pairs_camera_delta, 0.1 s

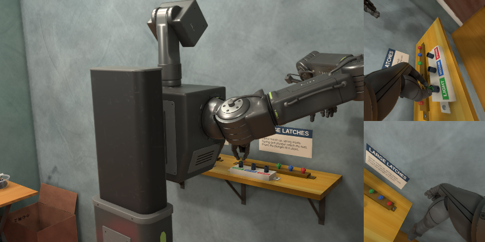R 455 -15 1330, 3 98 20, 67 -17 72, 81, tips 13 -10 103, 18 89 104, 3 90 105, -11 90 102, -24 88 86. L 224 139 1513, 7 85 51, -99 -1 15, 1, tips 13 -29 105, 13 -49 106, 6 -37 57, -8 -35 50, -18 -34 46. Camera 504, -3 -98 -20

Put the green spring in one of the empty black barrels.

R: position x=+0 y=+0 z=+0 | L: position x=+0 y=+3 z=+1 rotation rx=+0.0 ry=+0.0 rz=-0.1 grip=-1 thumb thumb_x=+0 thumb_y=-6 thumb_z=-2 index index_x=+0 index_y=+5 index_z=-1 middle middle_x=+0 middle_y=+0 middle_z=+0 ring ring_x=+0 ring_y=+0 ring_z=+0 little little_x=+0 little_y=+0 little_z=+0
